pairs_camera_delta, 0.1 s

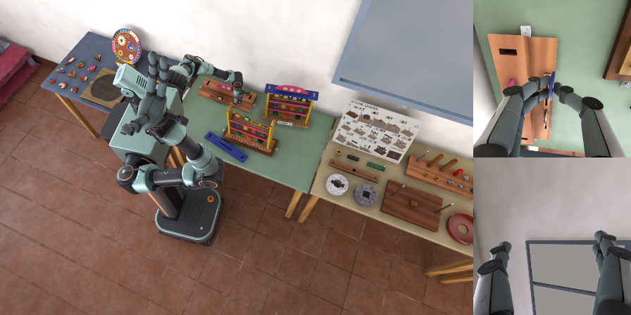R -177 -119 582, 11 -9 -99, 37 -92 13, 126, tips 0 -75 146, 12 74 147, -12 74 147. L 13 -384 2064, 4 36 93, -40 86 -32, 0, tips 0 8 145, 12 -8 147, -12 -9 146. Base. Camera 2553, -3 -44 -90

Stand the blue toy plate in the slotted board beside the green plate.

R: position x=+2 y=+1 z=+0 index index_x=+0 index_y=+0 index_z=+0 | L: position x=+25 y=+18 z=-45 rotation rx=-0.1 ry=-0.5 rz=+0.3 grip=-1 thumb thumb_x=+0 thumb_y=-20 thumb_z=-11 index index_x=+0 index_y=+18 index_z=-9 middle middle_x=+0 middle_y=+15 middle_z=-7 | base forward=+0 left=+0 turn_left=+0.0
